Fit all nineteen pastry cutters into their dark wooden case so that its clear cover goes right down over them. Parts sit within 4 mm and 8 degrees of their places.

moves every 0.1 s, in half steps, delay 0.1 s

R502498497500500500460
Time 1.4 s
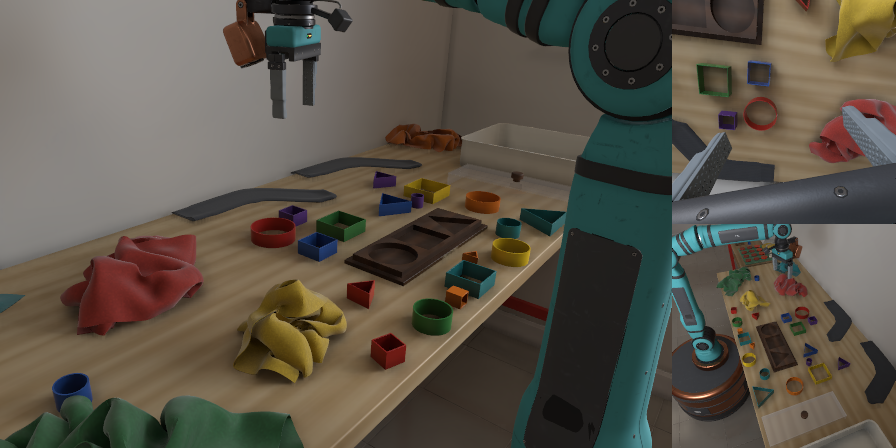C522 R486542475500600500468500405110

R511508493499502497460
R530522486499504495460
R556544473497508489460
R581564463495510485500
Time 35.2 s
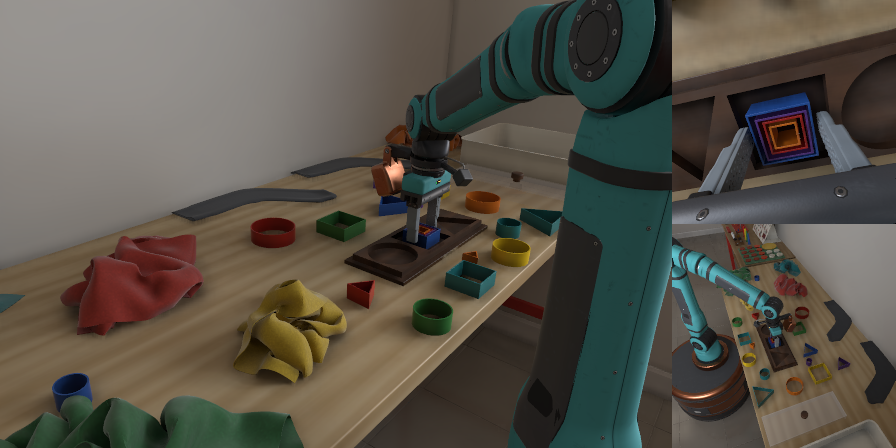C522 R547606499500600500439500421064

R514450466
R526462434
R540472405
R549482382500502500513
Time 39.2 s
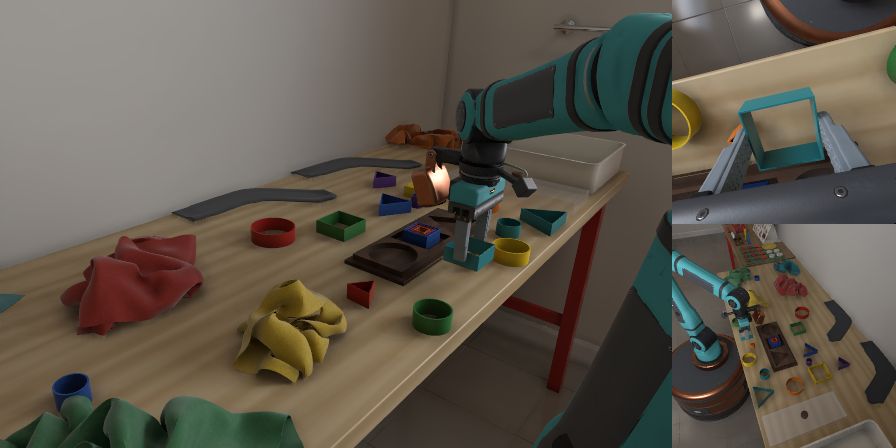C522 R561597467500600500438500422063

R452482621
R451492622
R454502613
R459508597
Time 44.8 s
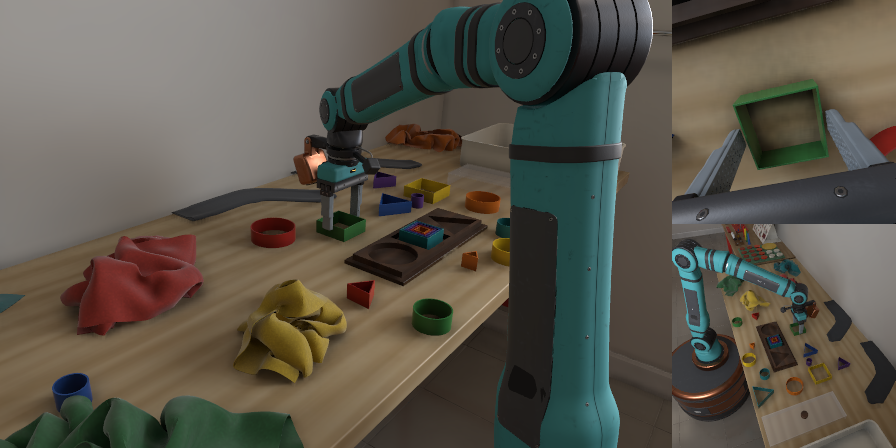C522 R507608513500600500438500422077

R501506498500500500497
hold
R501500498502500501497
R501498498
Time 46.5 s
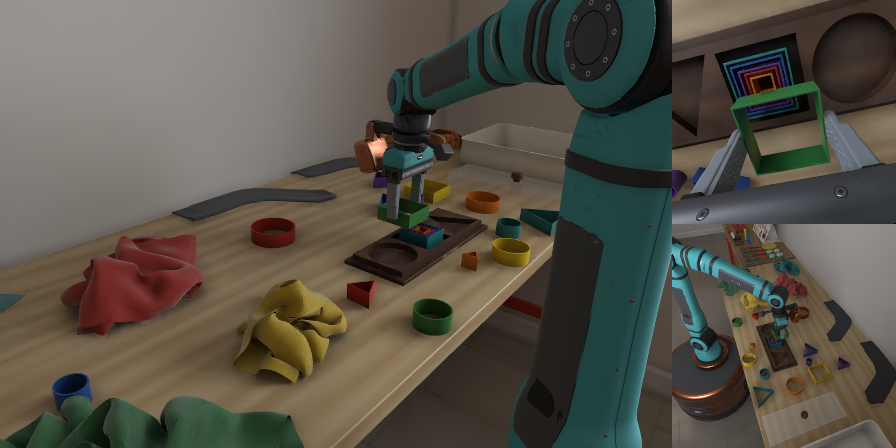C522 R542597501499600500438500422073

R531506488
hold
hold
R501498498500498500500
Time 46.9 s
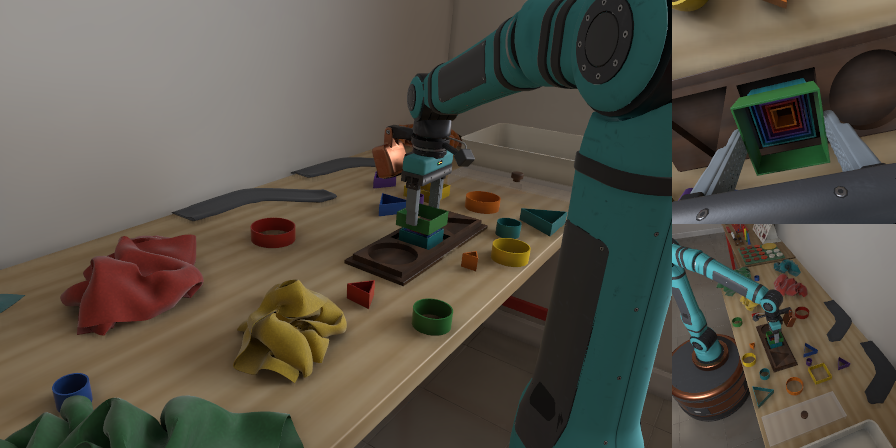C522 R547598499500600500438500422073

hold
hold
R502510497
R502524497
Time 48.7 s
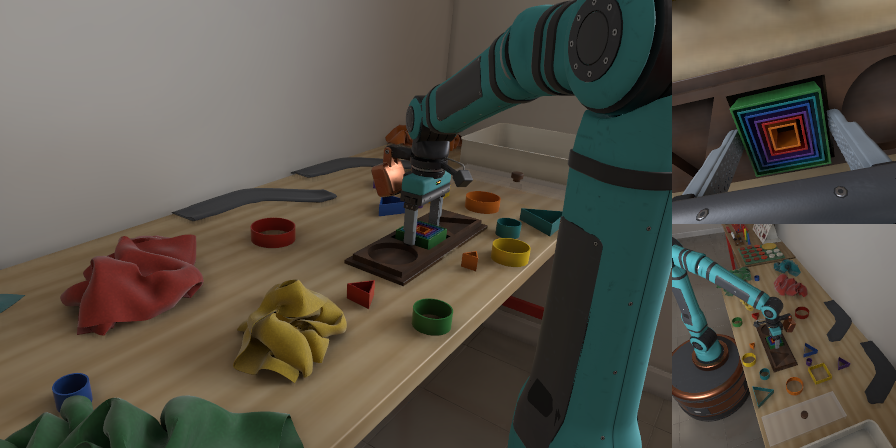C522 R547608499500600500439500421083

R502472497
R502452501
R505450519
R510462546
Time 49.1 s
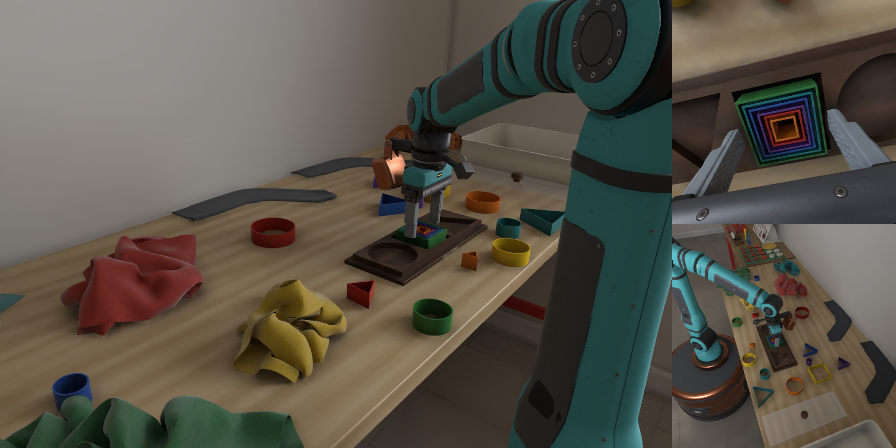C522 R547601500500600500439500421083

R515476579
R520480606500500500513
R525482621
R524486625
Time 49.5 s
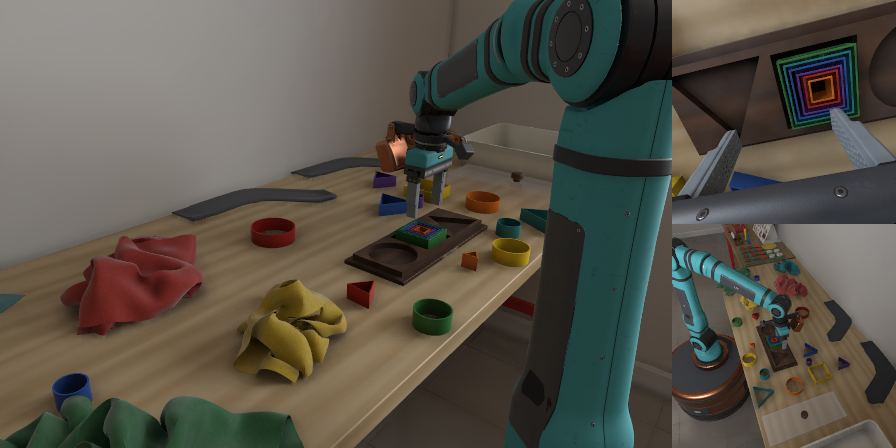C522 R550598517500600499439499421096

R524490625
R524494625
R524498625
R524500625
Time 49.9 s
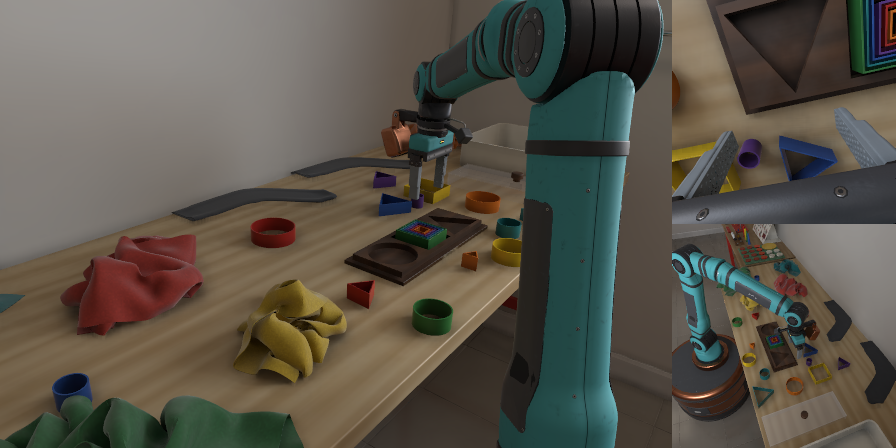C522 R554597540500600499439499421096

R524504625
R524508625
R523512612
R520512597
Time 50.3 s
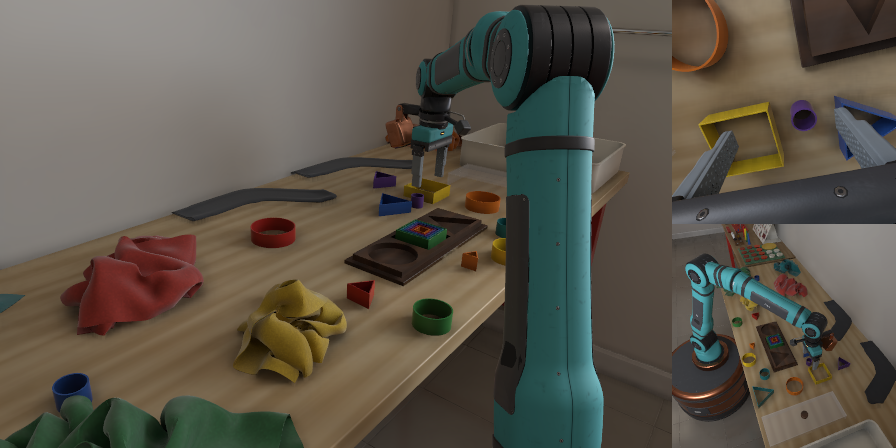C522 R559599562500600499439499421096

R514512572
R509512550
R505508526
hold
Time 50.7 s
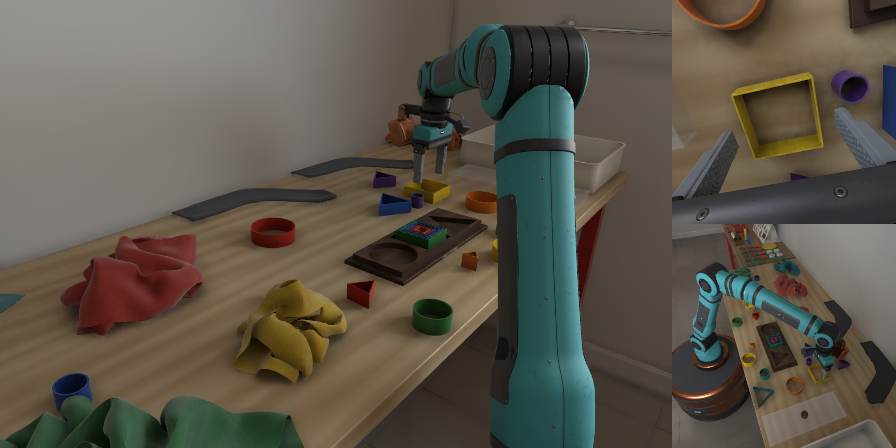C522 R560601573500600499439499421096

hold
hold
R501510498
R499524497500502500497
R499532497
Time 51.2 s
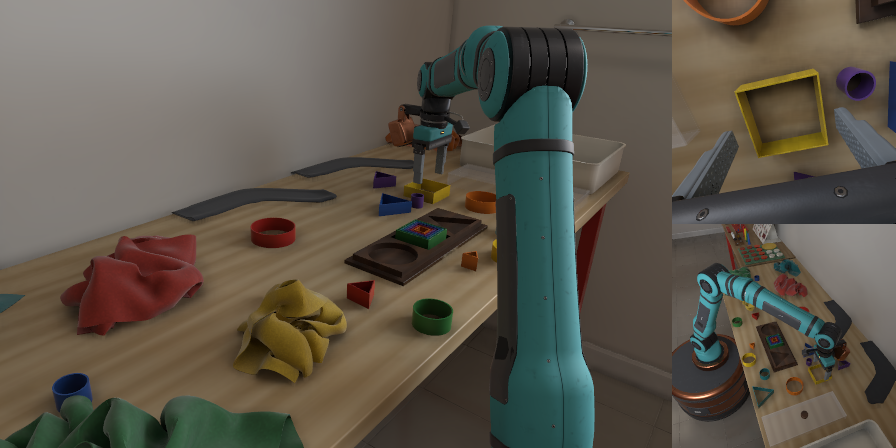C522 R561602573500600500439500421096

R500532496500502500497
R502524497
R501518498502500501497
R501510498
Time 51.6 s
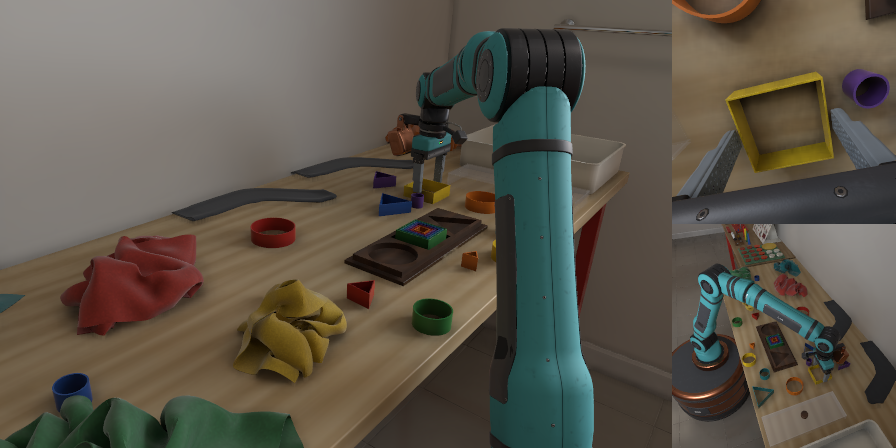C522 R560608573500600500438500422086

R501504498500500500497
R501500498
R501500498500500500497
hold
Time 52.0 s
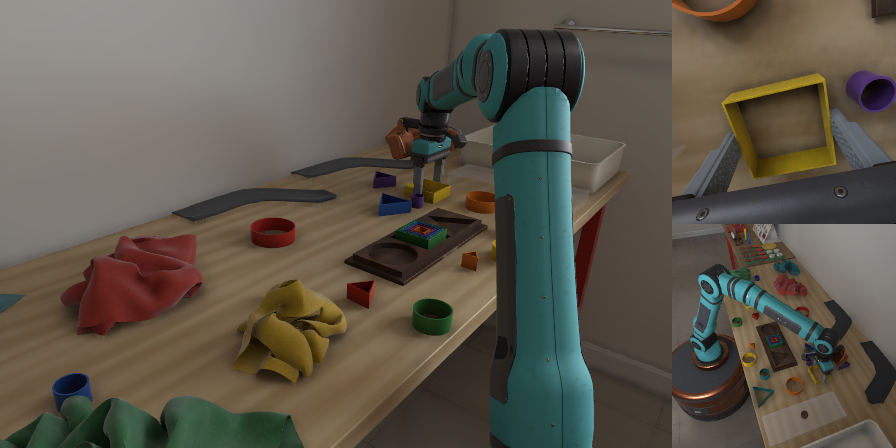C522 R560609573500600500438500422083

R501496498
R501486498
R501474498
R502454497500500500497
R500442493
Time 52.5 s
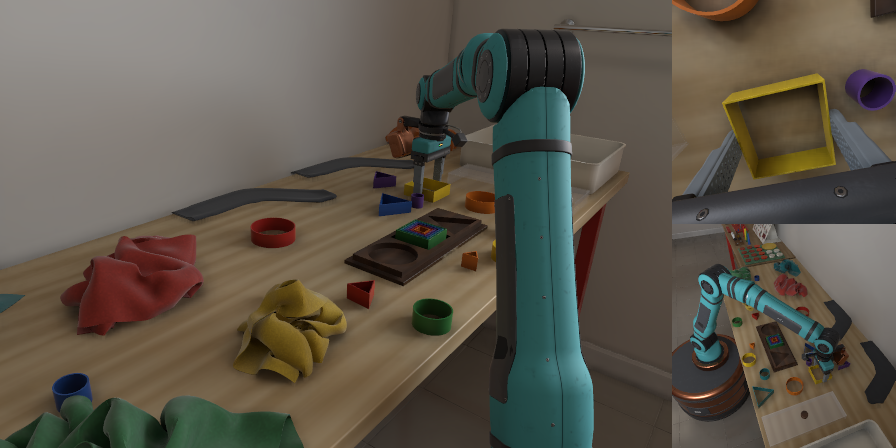C522 R560607574500600500438500422082

R497446475
R493458451
R487470417
R481474392
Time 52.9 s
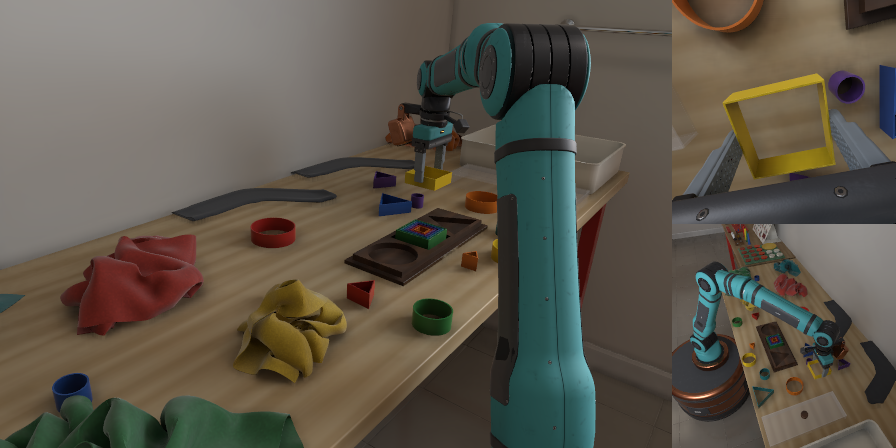C522 R560599568500600500438500422082

R478478374
R479480370
R479486370500498500500
R478490372
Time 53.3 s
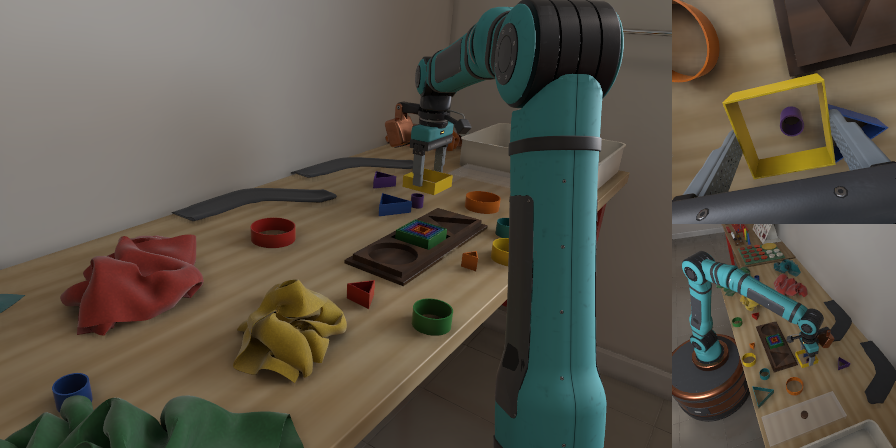C522 R556596547500600500438500422082

R476494370
R479496370
R479500370
R480504373
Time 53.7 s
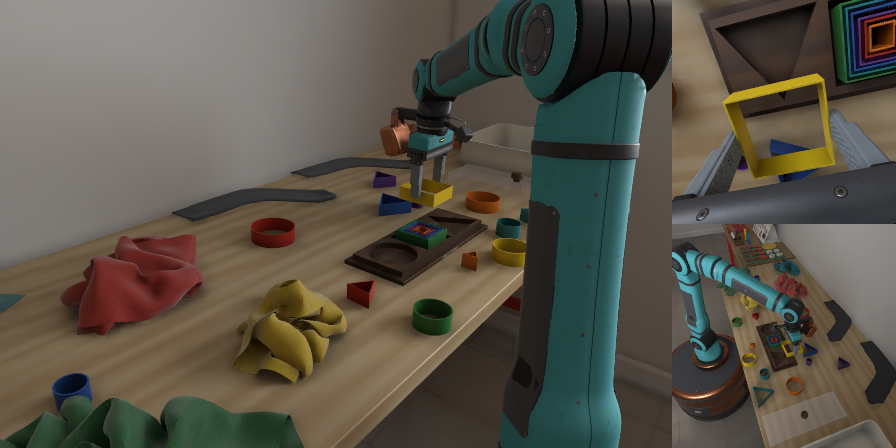C522 R551595524500600500439500421082

R479506384
R482508400
R488510424
R493510446
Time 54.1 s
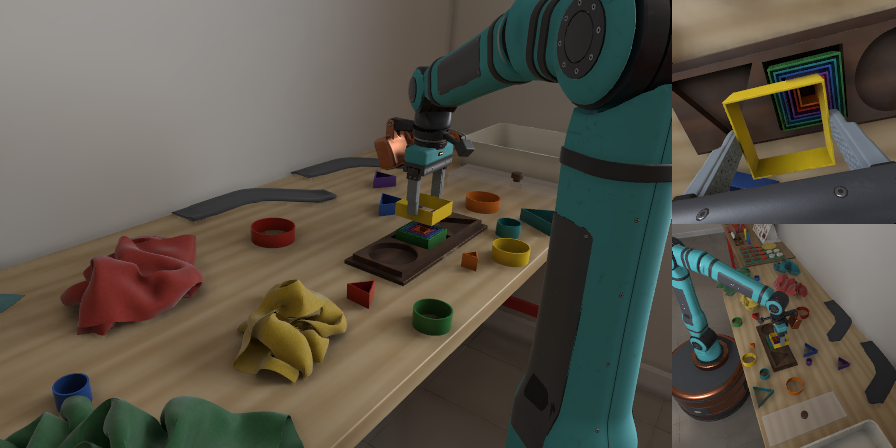C522 R548597504500600500439500421082

R495508469
hold
hold
R501496498
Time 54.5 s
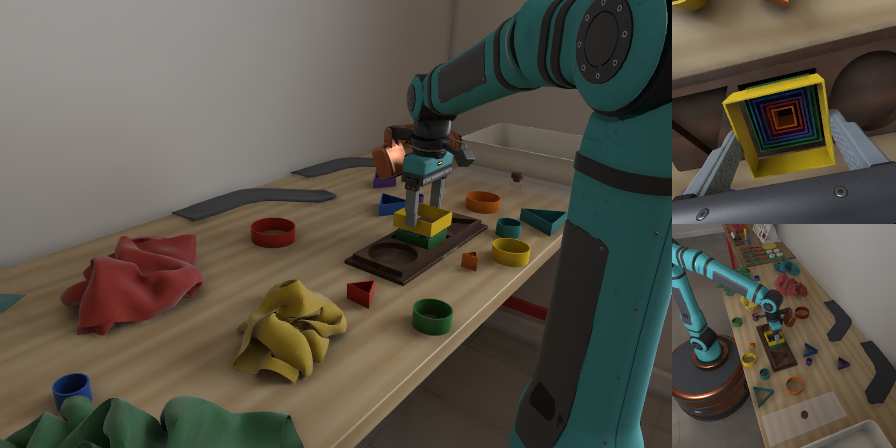C522 R547598499500600500439500421082

hold
R501498498
R501510498
R501522498
R501536498
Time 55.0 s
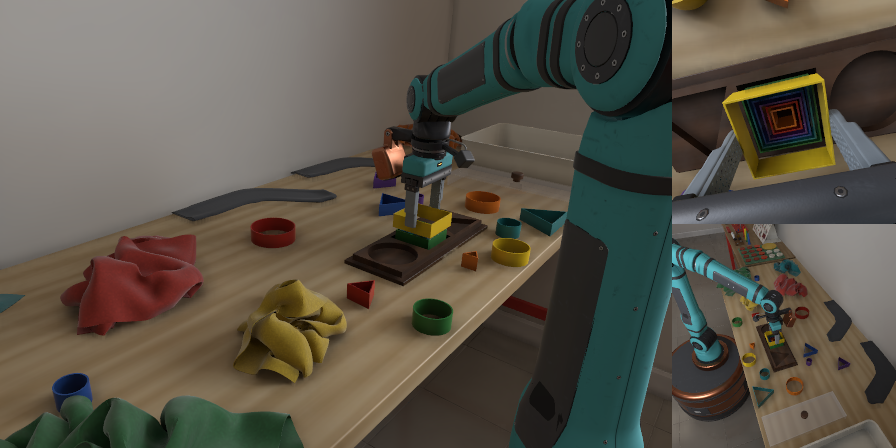C522 R547600499500600500439500421082

R501542498
R501536498
R501524498
R502512497
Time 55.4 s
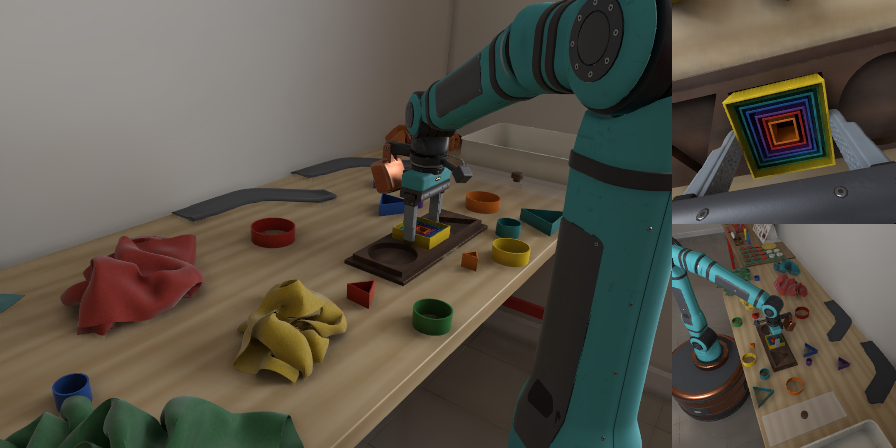C522 R547607500500600500439500421082

R500504496
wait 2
R501500498500500500511
hold
R501498498
hold
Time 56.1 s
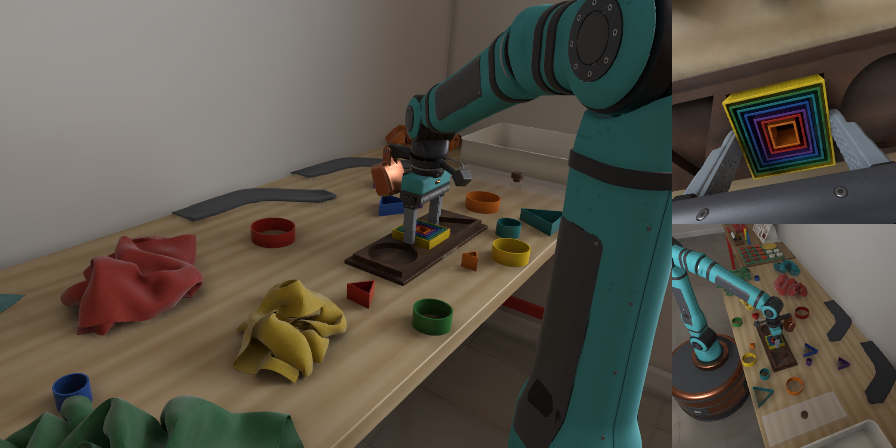C522 R547607500500600500439500421082

hold
hold
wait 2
R502484497
R502462497
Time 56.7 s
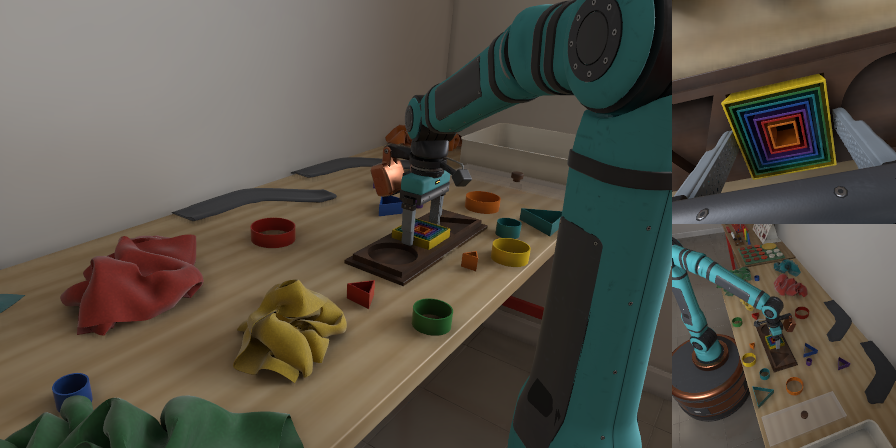C522 R547607500500600500439500421093

R510450487
R526454473
R549468450
R573478427500502500500
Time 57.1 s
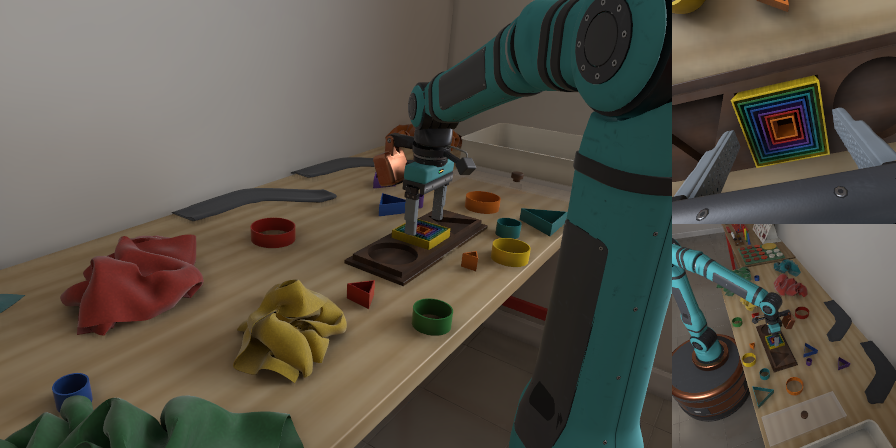C522 R549600497500600500439500421093

R584488416500502500460
R581498418500502500460
R567508433500500500460
R549514450501500498476
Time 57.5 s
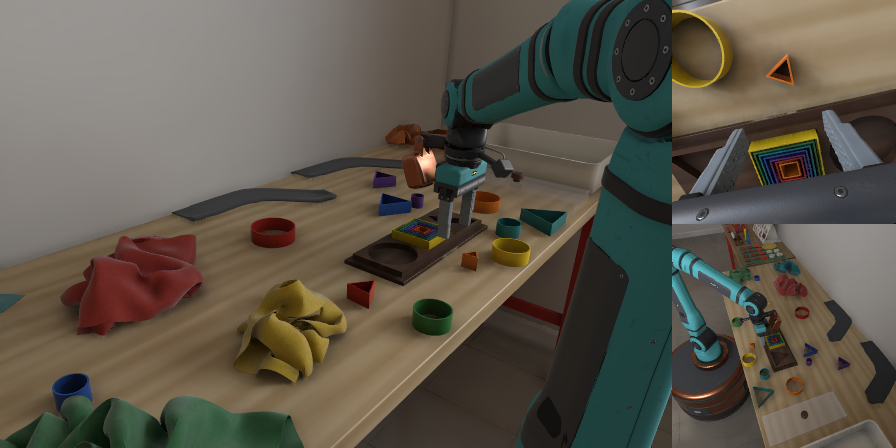C522 R563599483499600500438500422054

R533514469
hold
hold
hold
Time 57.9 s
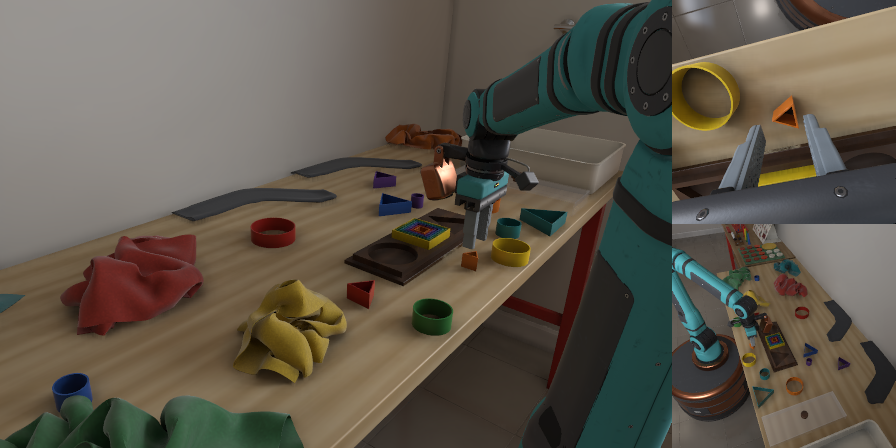C522 R568601478500600501438500422039

hold
hold
R501510498
R501524498499500502497
R501534498
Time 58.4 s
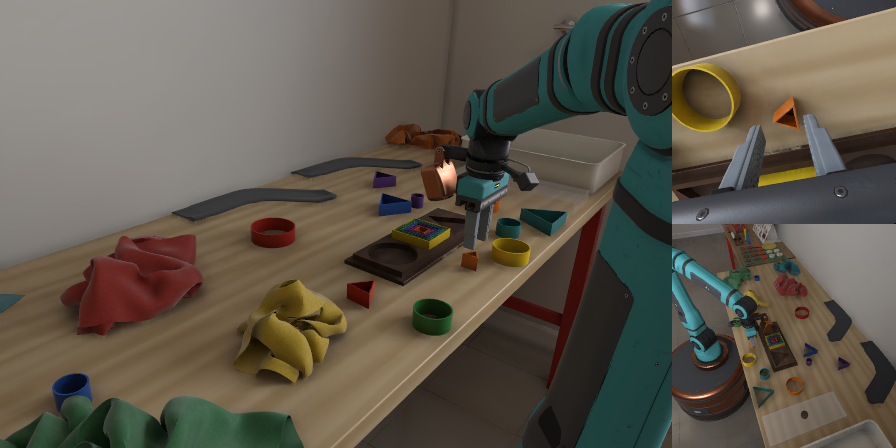C522 R568602478500600500438500422038

R501534498500500500497
R501526498
R501518498500500500497
R501512498
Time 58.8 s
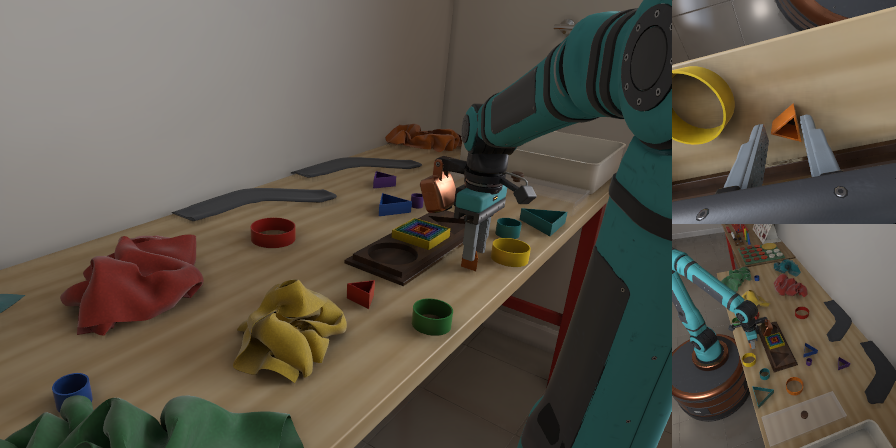C522 R568608478500600500438500422030

R501508498500500500497
hold
R501498498500500500497
hold
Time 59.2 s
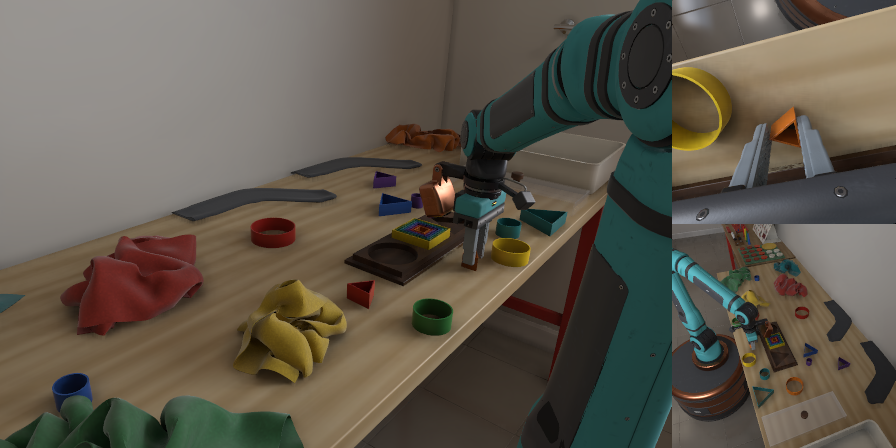C522 R568610478500600500438500422027

R502494497
R500482496
R500468500
R499456521502508501500
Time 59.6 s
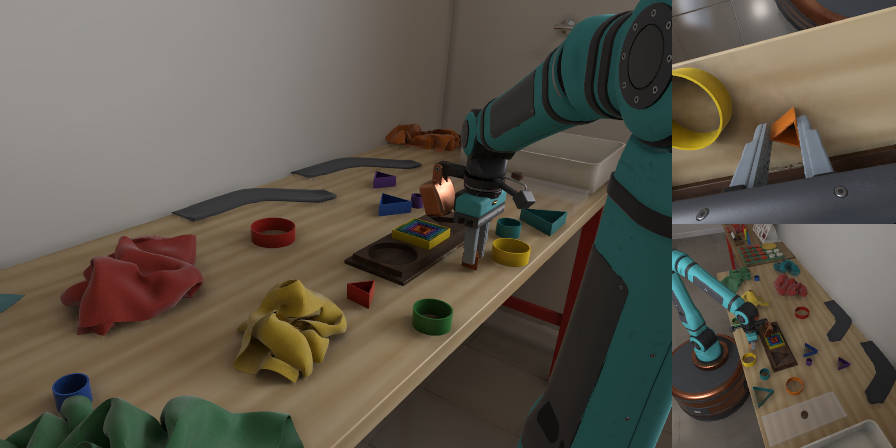C522 R568608478500600499438500422027

R500454547500518500500
R499454582500530500500
R500456608500540500500
R499470624500546500500
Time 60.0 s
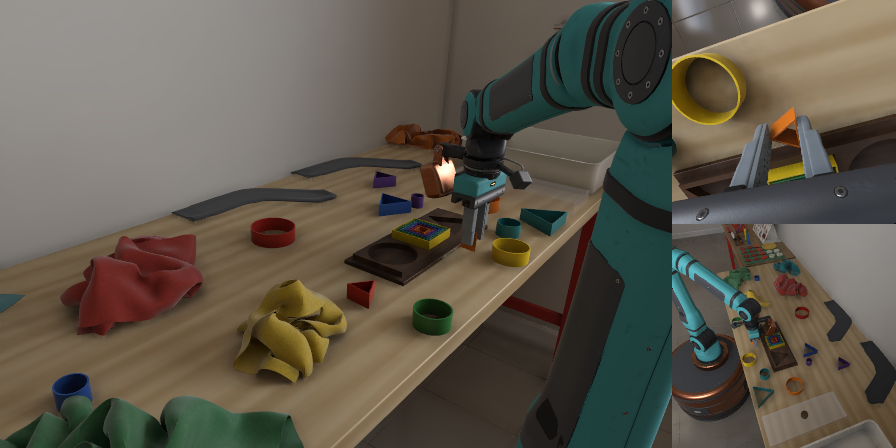C522 R568600488500600500429500430027

R499486624500546500500
R498506614500542500500
R499520598503536499500
R499524574503528499500
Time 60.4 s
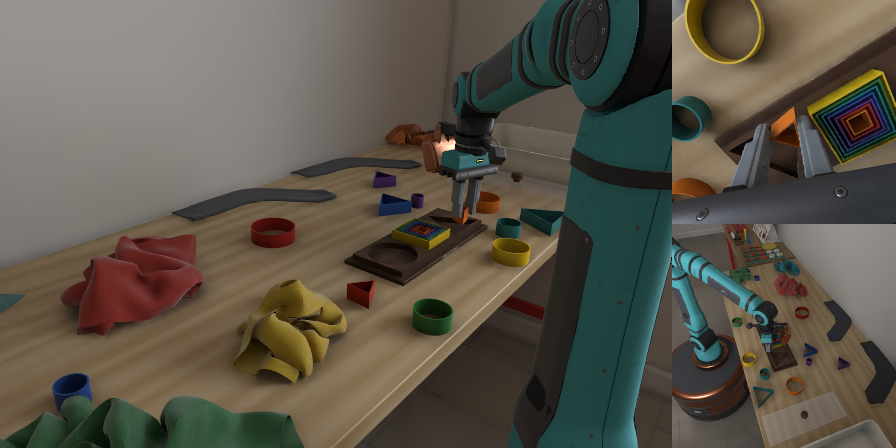C522 R568598509500600499412499452027

R499520551503520499500
R499510528
hold
hold
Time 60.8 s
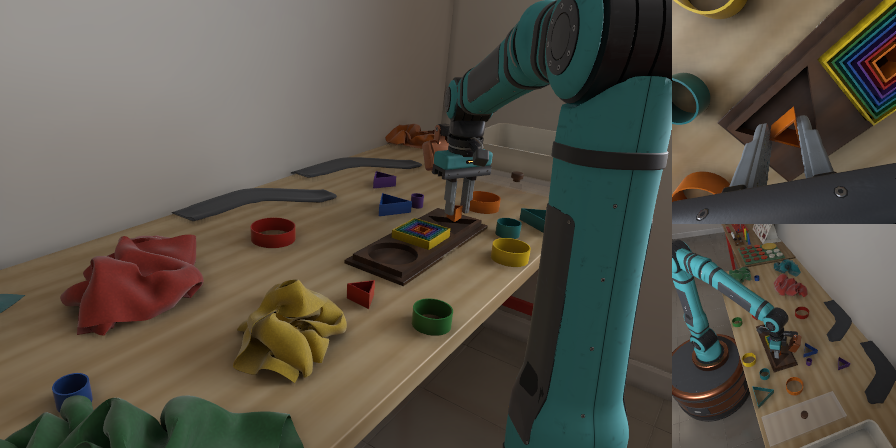C522 R567602518500600500407500463027

hold
R501514498
R501530498
R501534498
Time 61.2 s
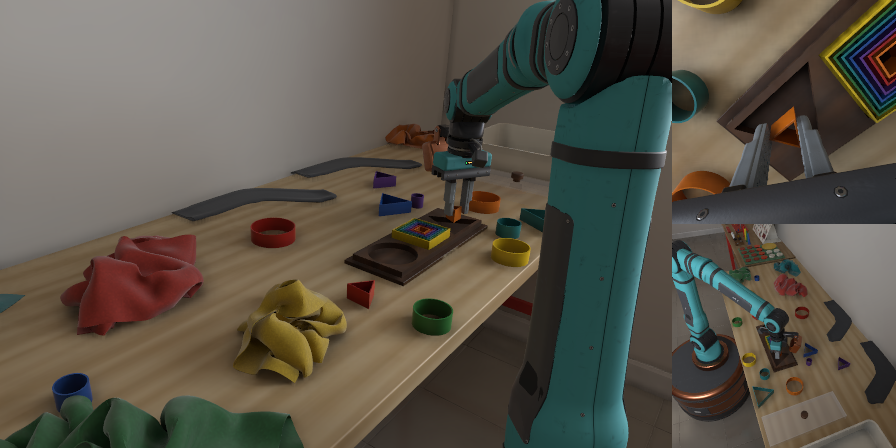C522 R567605519500600500407500462027

R501522498
R501510498
hold
hold
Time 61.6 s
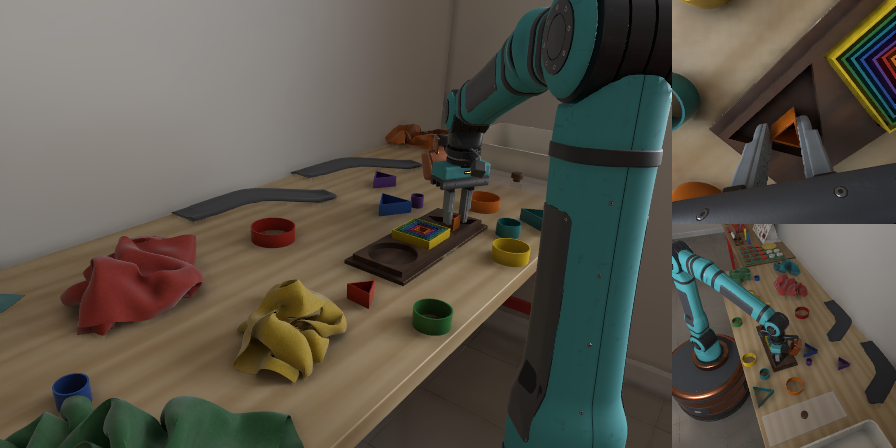C522 R567608519500600500407500462027

R501498498500502500509
hold
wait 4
R502492497
R502472497
